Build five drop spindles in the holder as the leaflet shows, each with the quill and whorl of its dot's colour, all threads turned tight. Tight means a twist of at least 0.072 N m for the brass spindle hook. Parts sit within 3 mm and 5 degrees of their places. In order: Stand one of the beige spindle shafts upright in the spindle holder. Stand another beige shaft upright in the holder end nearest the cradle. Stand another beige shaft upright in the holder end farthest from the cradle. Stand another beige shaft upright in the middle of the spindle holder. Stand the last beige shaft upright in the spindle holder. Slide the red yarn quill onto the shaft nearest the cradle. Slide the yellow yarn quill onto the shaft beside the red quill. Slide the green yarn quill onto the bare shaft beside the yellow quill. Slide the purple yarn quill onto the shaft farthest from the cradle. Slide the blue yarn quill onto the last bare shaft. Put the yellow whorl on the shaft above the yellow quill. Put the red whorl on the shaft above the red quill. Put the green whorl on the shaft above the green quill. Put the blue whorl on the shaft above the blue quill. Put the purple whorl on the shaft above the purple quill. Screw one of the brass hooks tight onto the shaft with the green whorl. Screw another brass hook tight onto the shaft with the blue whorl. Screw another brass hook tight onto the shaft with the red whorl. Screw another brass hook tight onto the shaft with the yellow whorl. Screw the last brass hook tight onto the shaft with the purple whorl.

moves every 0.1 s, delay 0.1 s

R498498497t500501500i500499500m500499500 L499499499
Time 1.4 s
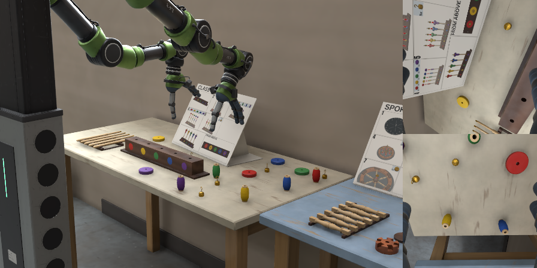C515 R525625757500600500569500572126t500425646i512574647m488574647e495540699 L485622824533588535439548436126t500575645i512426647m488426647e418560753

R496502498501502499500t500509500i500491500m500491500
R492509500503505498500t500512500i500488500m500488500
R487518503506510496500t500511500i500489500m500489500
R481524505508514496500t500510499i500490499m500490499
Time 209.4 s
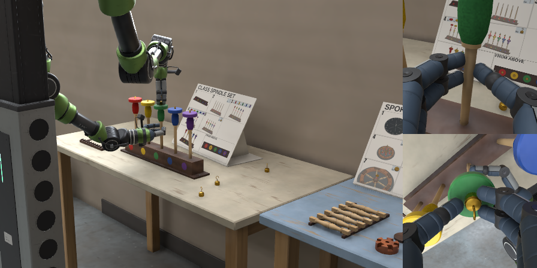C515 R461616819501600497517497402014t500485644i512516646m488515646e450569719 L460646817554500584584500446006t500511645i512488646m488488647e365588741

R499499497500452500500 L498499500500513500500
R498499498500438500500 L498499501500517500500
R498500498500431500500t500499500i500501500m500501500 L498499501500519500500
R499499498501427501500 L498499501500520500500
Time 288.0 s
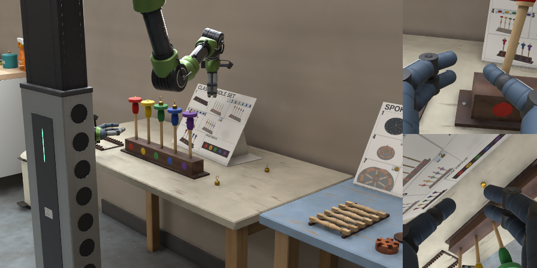C515 R515613833500600498499498400030t500476645i512523647m488523647e475580745 L412656853573500569569500427028t500523646i512478647m488478647e380587780

R536528454501501500500
R536527455
R537527456501500499500
R537528456501500499500
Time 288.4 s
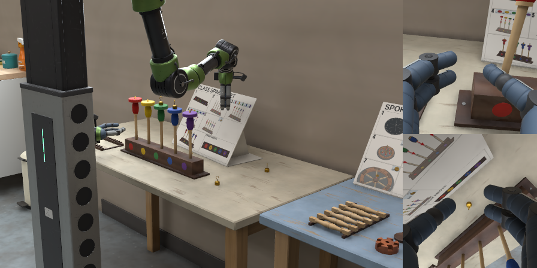C515 R528623818500600499498499400030t500476645i512523647m488523647e476583734 L412656853573500569569500427028t500523646i512478647m488478647e380587780

R537529457
R538530459
R540532463500501500500
R541535467
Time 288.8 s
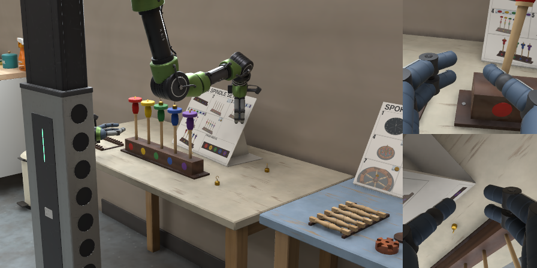C515 R541633804500600500498500400030t500476645i512523647m488523647e477585728 L412656853573500569569500427028t500523646i512478647m488478647e380587780

R543538473
R543540479499501499500
R543542484
R541542487498501499500
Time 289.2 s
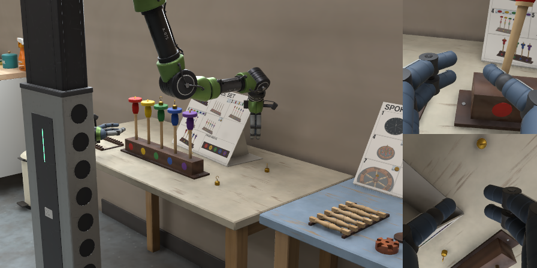C515 R556647795500600500496500400030t500476645i512523647m488523647e483583729 L412656853573500569569500427028t500523646i512478647m488478647e380587780

R536539490
R529535492
R518528495
R510521497
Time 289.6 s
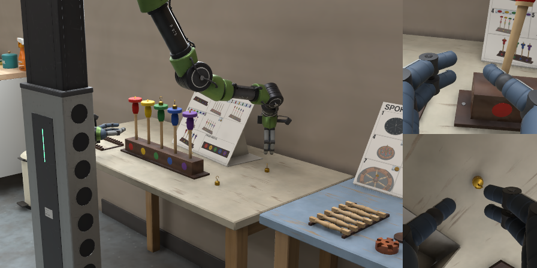C515 R569661792500600498496498400030t500476645i512523647m488523647e496577733 L412656853573500569569500427028t500523646i512478647m488478647e380587780

R503512498
hold
R499500499500500500500
hold
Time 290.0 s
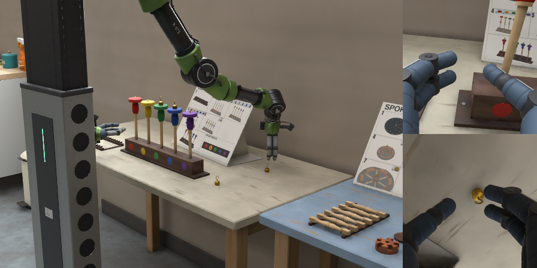C515 R571665791500600498496498400030t500476645i512523647m488523647e501574735 L412656853573500569569500427028t500523646i512478647m488478647e380587780

hold
hold
hold
R499499500
R498499501
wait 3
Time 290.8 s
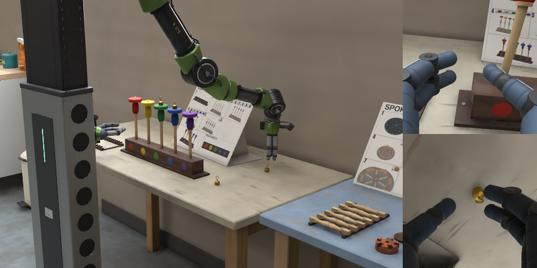C515 R571665792500600498496498400030t500476645i512523647m488523647e501574736 L412656853573500569569500427028t500523646i512478647m488478647e380587780

R495504497500505500500
R491511494500509500500
R489523492500511500500
R490530493500510500500t500504500i500495500m500496500
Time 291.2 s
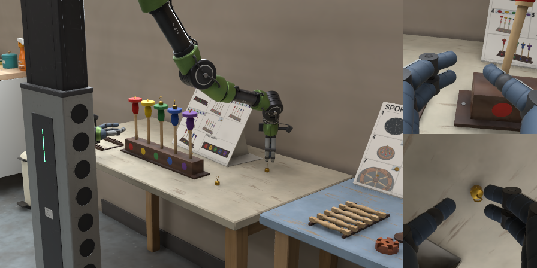C515 R569668790500600498489498401030t500476645i512523647m488523647e499575735 L412656853573500569569500427028t500523646i512478647m488478647e380587780

R493530496t500511500i500494500m500489500
R497523498t500510500i500494500m500490500
R499512499500501499500t500505500i500494500m500495500
R499505499i500497500
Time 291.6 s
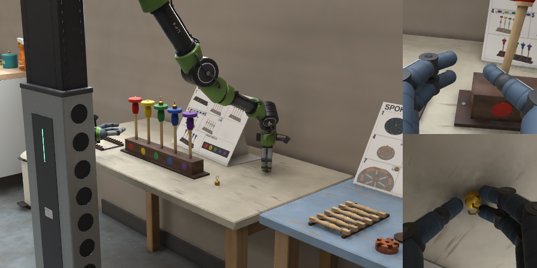C515 R567677789499600498482498402014t500485645i512518647m488514647e501574736 L412656853573500569569500427028t500523646i512478647m488478647e380587780

Rt500504499i500496499m500496499
Rt500509496i500493497m500492497
Rt500514494i500489495m500488495
R500498500t500512495m500491496
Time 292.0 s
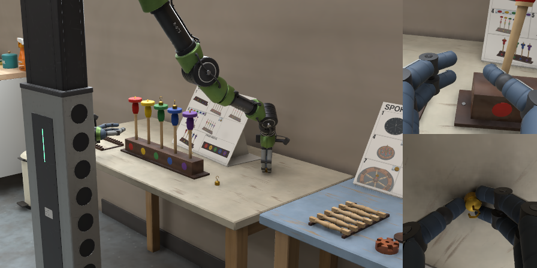C515 R567678789500600498482498402008t500488644i512514646m488512646e502574737 L412656853573500569569500427028t500523646i512478647m488478647e380587780

R500491500
R499485499i500490496m500491497
R498486499t500511495
R498491498
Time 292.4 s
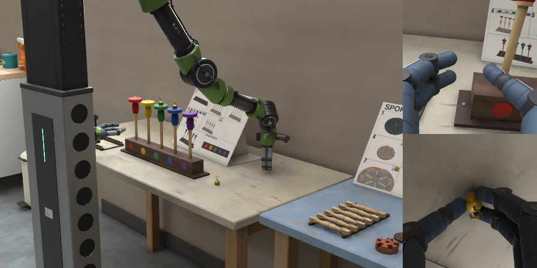C515 R567675789500600498482498402007t500489644i512514646m488511646e500575736 L412656853573500569569500427028t500523646i512478647m488478647e380587780

hold
hold
hold
hold
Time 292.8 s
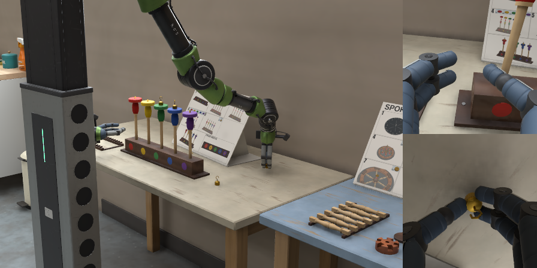C515 R567674789500600498482498402006t500489644i512514646m488511646e498576735 L412656853573500569569500427028t500523646i512478647m488478647e380587780

Rt500510496
R499497500 L499497499
R499491499e502490501 L499491499e500491500
R499481500e502481501 L499482499e500482500
R500472499e501474500 L499473499e500475499
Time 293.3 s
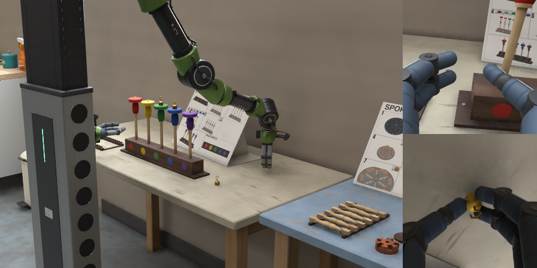C515 R567673789500600498482498402006t500489644i512514646m488511646e498576734 L412655853573500569569500427028t500523646i512478647m488478647e381587779

R499468500t500509496i500491497m500492497e498474499 L499469499e502473496
R499469499e498475499 L499469500e502473496
R499472499e500474500 L499472500e500474499
R499479499e505471503 L499479500e497475506
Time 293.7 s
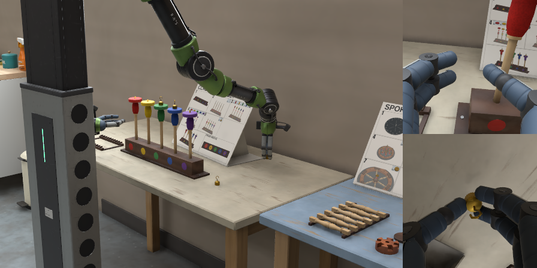C515 R567663789500600498482498402007t500489644i512514646m488511646e497567734 L412645853573500569569500427028t500523646i512478647m488478647e381578778

R499488500e506479503 Le497483507
hold
R499499500
hold
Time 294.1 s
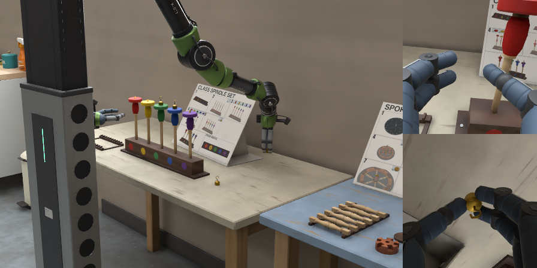C515 R567658789500600498482498402007t500489644i512514646m488511646e499560735 L412640853573500569569500427028t500523646i512478647m488478647e380571780

hold
R498498499 L501499498
R490494502500496500500 L506502493500504500500
R480490505500491500500 L513506488499508501500
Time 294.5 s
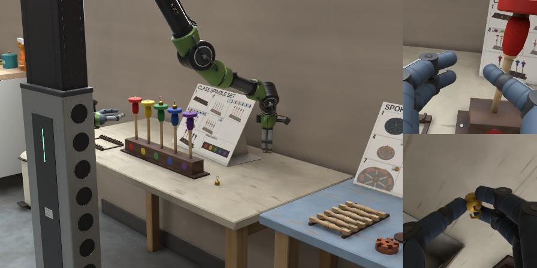C515 R567658789500600498482498402007t500489644i512514646m488511646e498560735 L412640853573500569569500427028t500523646i512478647m488478647e380571780

R467484509501485500500 L517509482499511501500
R457479513501481500500 L518511480500512500500
R451476515501478500500 L516509484501509499500
R449475516501477500500 L514506490501506499500
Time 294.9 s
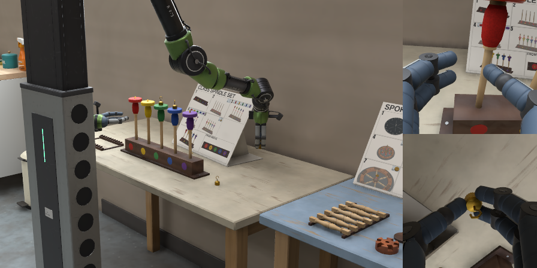C515 R558654792500600499497499400007t500489644i512514646m488511646e490564731 L418642848580501560560500420028t500523646i512478647m488478647e379572781

R450476517501477500500 L509503496
R450477519501476500500 L504501499500502500500
R450477520501476500500
R450477521500476500500
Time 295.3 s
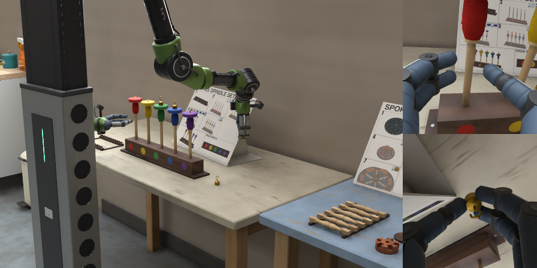C515 R540645798501600500524499403007t500489644i512514646m488511646e479568728 L422644846583500556556500417028t500523646i512478647m488478647e378572784

R451477522500477500500
R451478523500477499500
R451479524500477500500
R451479524500476500500
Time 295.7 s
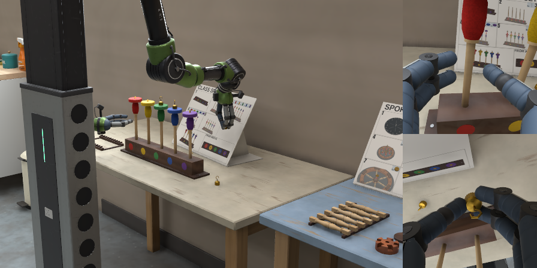C515 R523637806503600500551499414007t500489644i512514646m488511646e473569727 L422644846583500555555500417028t500523646i512478647m488478647e378572785

R452478524500476500500
R452478524500476500500
R451478524500477500500
R451479524500477500500
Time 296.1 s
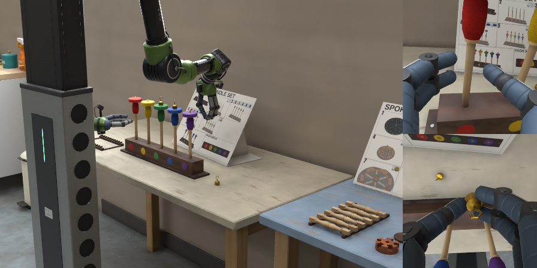C515 R506630814504600501573498432007t500489644i512514646m488511646e470569729 L422644846583500555555500417028t500523646i512478647m488478647e378572785

R451479524500477499500
R452479524500476499500
R452479524500476499500
R452480524500476500500
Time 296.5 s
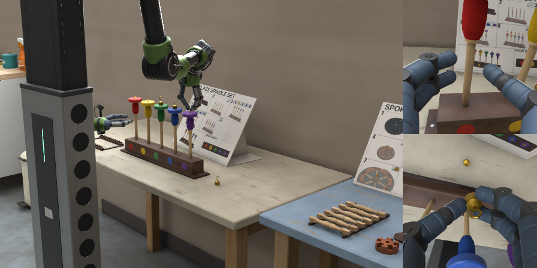C515 R489623823505600501589496455007t500489644i512514646m488511646e468568734 L422644846583500555555500417028t500523646i512478647m488478647e378572785

R452480524500477500500t500508497
R451481524499477500500
R451482524499477499500
R451484524499476499500
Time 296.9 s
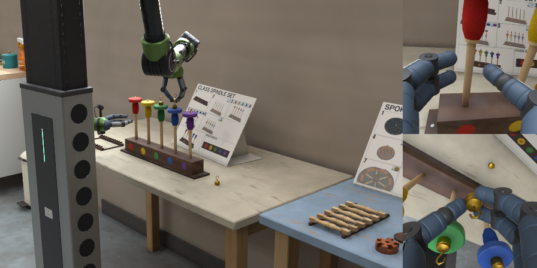C515 R472616831505600502598495482007t500489644i512514646m488511646e466566743 L422644846583500556556500417028t500523646i512478647m488478647e378572785

R451486523499476499500
R450487522499476499500i500492497
R449489521499477499500t500508497
R449492520499477499500m500493497
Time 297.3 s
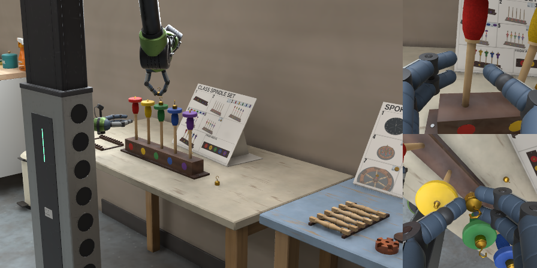C515 R455611840506600502599493511007t500488644i512514646m488511646e462561754 L422644846583500556556500417028t500523646i512478647m488478647e378572785

R452496519500479499500
R457499516500481499500
R467504512500485499500
R477506507500490499500
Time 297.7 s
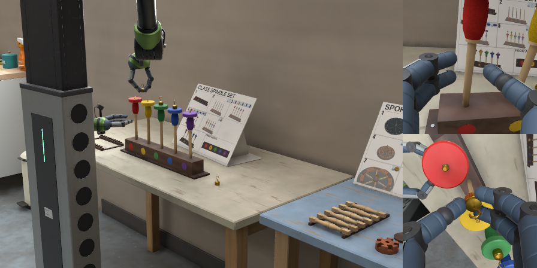C515 R438610847507600503593492537007t500488644i512514646m488511646e455555765 L422644846583500556556500417028t500523646i512478647m488478647e378572785

R488506503500494500500
hold
R499500499
hold
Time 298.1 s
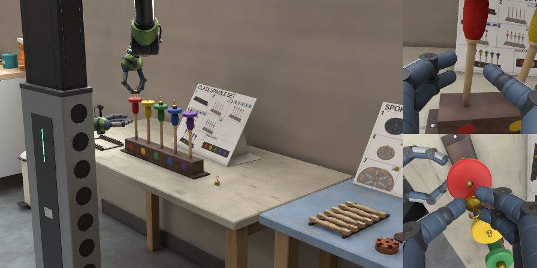C515 R432612849508600504589491546007t500488644i512514646m488511646e452552769 L422644846583500555555500417028t500523646i512478647m488478647e378572784

hold
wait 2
R501499498
hold
hold
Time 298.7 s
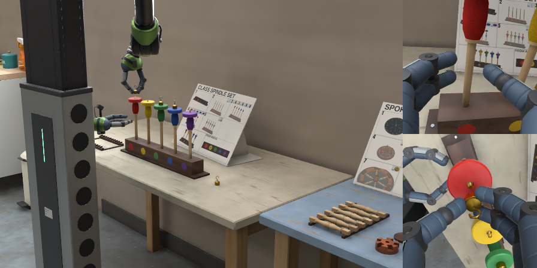C515 R431612849507600504589492546007t500488644i512514646m488511646e452552769 L422644846583500555555500417028t500523646i512478647m488478647e378572785

hold
R500499498
hold
R500500499
R497502503500500502500
R495505507500500504500 L502500499
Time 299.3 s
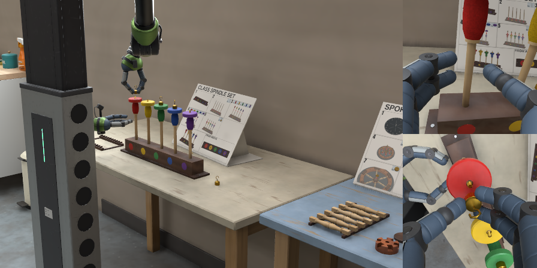C515 R432612849507600504589492546007t500488644i512514646m488511646e453552769 L422644846583500555555500417028t500523646i512478647m488478647e378572784

R496508507500500504500 L510501504
R498509504 L518503510
R500509500 L522504513
R500508498 L520503511
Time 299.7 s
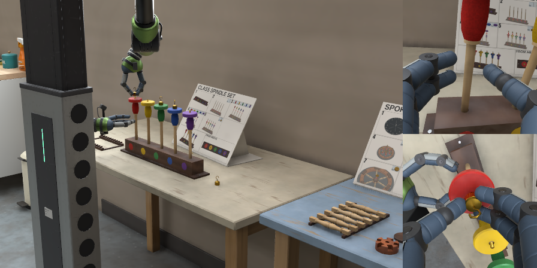C515 R430615851504600503589495546007t500488644i512514646m488511646e453550772 L426645848583500555555500417028t500523646i512478647m488478647e378572786

R500505498 L513502506
hold
hold
L500499499t500496500i500504500m500505500
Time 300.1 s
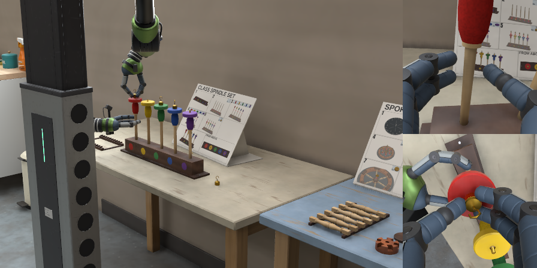C515 R430617851504600503589495546007t500488644i512514646m488511646e453550772 L430646851583500556556500417028t500523646i512478647m488478647e377572791

Lt500495500i500505500m500506500
Lt500495500i500505500
Lt500495500i500505500m500506500
Lt500495500i500505500m500506500
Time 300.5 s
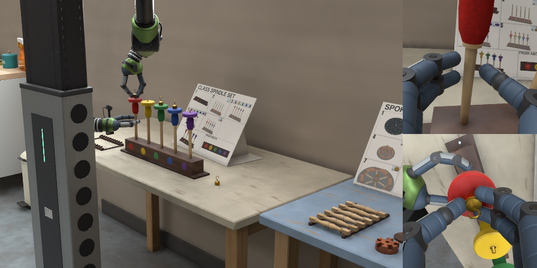C515 R430617851504600503589495546007t500488644i512514646m488510646e453550772 L430646851583500556556500417018t500518646i512482647m488483647e377572791

Lt500495500i500505500m500506500
Lt500495500i500505500
Lt500499500i500501500m500502499
Lt500495497i500504498m500506497
Lt500490494i500508496m500510495
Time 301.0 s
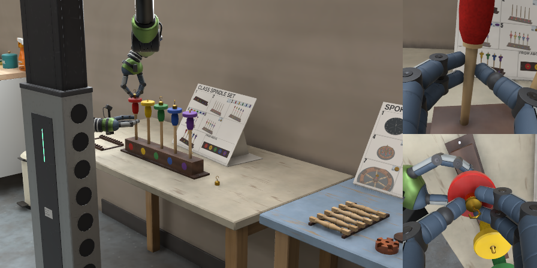C515 R430617851504600503589495546007t500488644i512514646m488511646e453550772 L430646851583500555555500417009t500514646i512487647m488487648e377572791

Lt500487494i500510496m500511495
Lt500488495
Lm500511496
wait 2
R500500499499516501500 L500499498500495500500
